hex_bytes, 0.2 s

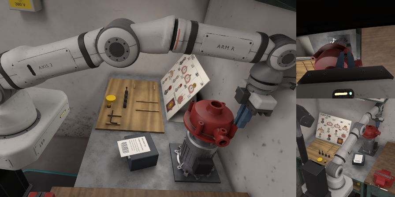R 320 346 405, 0 100 0, 0 0 -100, 9. Base. Camera 637, 6 58 81, 99 -11 0

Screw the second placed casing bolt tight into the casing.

7F881B8067F7806CF2FFF800800800
